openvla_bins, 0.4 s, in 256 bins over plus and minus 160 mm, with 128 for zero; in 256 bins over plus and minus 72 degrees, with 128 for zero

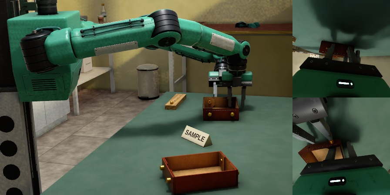R 345 22 1704, 3 97 26, 98 2 -18, 37. L 301 7 1754, -9 85 -52, 99 0 -16, 43. Base. Camera 503, -4 -96 -26

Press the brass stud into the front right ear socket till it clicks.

128 127 131 129 129 128 86 127 129 124 127 130 128 100 128 128 128
